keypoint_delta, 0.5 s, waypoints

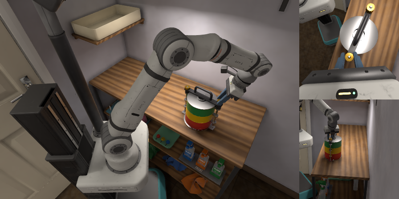R 291 584 571, -39 91 12, 27 -1 96, 27. Base. Camera 810, -5 70 72, 100 7 0

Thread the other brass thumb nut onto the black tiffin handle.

R499506499496500487506500516 B500500500
